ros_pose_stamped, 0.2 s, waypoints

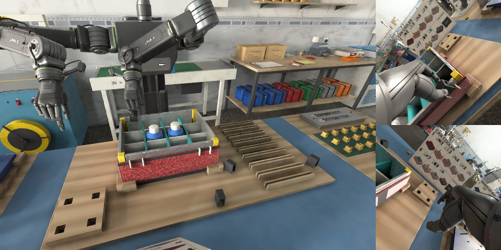R 493 -297 206, 0 0 -100, 100 0 0, 32, tips 13 8 104, 13 70 105, 5 37 62, -8 34 55, -18 33 50. L 382 -107 154, -2 3 -100, -99 12 2, 8, tips 16 -24 104, 13 -51 105, 6 -38 52, -8 -36 47, -17 -33 45. Base. Camera 1034 -86 482, -82 25 -52, 28 96 1
right_pose: {position: {x: 0.4928, y: -0.2967, z: 0.2057}, orientation: {x: 0.707, y: 0.707, z: 0.003, w: 0.000}}
right_gripper: {position: 0.0322}
right_thumb: {thumb_x: 0.0128, thumb_y: 0.0085, thumb_z: 0.1045}
right_index: {index_x: 0.0129, index_y: 0.0697, index_z: 0.1055}
right_middle: {middle_x: 0.0052, middle_y: 0.0368, middle_z: 0.0621}
right_ring: {ring_x: -0.0084, ring_y: 0.0337, ring_z: 0.0552}
right_little: {little_x: -0.0178, little_y: 0.0326, little_z: 0.0498}
left_pose: {position: {x: 0.3817, y: -0.1072, z: 0.1539}, orientation: {x: -0.661, y: 0.750, z: 0.017, w: 0.004}}
left_gripper: {position: 0.0083}
left_thumb: {thumb_x: 0.0155, thumb_y: -0.0235, thumb_z: 0.1044}
left_index: {index_x: 0.0131, index_y: -0.0507, index_z: 0.1055}
left_middle: {middle_x: 0.0058, middle_y: -0.0382, middle_z: 0.0524}
left_ring: {ring_x: -0.0082, ring_y: -0.0360, ring_z: 0.0472}
left_little: {little_x: -0.0173, little_y: -0.0329, little_z: 0.0452}
base: {forward: 0.0000, left: 0.0000, turn_left: 0.000}

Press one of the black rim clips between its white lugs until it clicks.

right_pose: {position: {x: 0.4927, y: -0.2960, z: 0.2059}, orientation: {x: 0.706, y: 0.708, z: 0.003, w: 0.000}}
right_gripper: {position: 0.0328}
right_thumb: {thumb_x: 0.0123, thumb_y: 0.0086, thumb_z: 0.1044}
right_index: {index_x: 0.0120, index_y: 0.0701, index_z: 0.1054}
right_middle: {middle_x: 0.0052, middle_y: 0.0368, middle_z: 0.0622}
right_ring: {ring_x: -0.0084, ring_y: 0.0337, ring_z: 0.0548}
right_little: {little_x: -0.0180, little_y: 0.0331, little_z: 0.0494}
left_pose: {position: {x: 0.3814, y: -0.1115, z: 0.1382}, orientation: {x: -0.657, y: 0.751, z: 0.049, w: 0.036}}
left_gripper: {position: 0.0000}
left_thumb: {thumb_x: 0.0158, thumb_y: -0.0415, thumb_z: 0.0986}
left_index: {index_x: 0.0162, index_y: -0.0325, index_z: 0.0984}
left_ring: {ring_x: -0.0084, ring_y: -0.0352, ring_z: 0.0474}
left_little: {little_x: -0.0168, little_y: -0.0329, little_z: 0.0455}
base: {forward: 0.0006, left: 0.0001, turn_left: -0.001}
